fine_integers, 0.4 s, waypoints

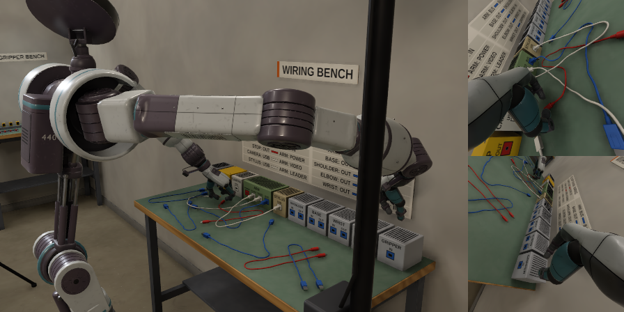R 762 -583 206, 37 -10 -92, 27 96 0, 14, tips 21 34 153, 23 83 155, 8 54 93. L 687 235 20, 25 14 -96, -53 85 -2, 15, tips 24 -34 133, 26 -83 135, 9 -54 92. Base. Camera -370 -1276 739, 58 77 -27, 80 -60 -2
76194,-58290,20644,3743,27252,-761,1408,2150,3389,15335,2307,8255,15468,833,5419,9251,68685,23548,1981,-7911,27436,945,1454,2443,-3361,13287,2587,-8268,13487,861,-5442,9248,0,0,0

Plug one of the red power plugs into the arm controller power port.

76193,-58286,20646,3743,27253,-760,1417,2152,3436,15335,2298,8241,15463,812,5440,9203,68595,23535,675,-8030,27406,965,1317,2394,-3439,13285,2572,-8110,13490,862,-5444,9260,-4,3,0
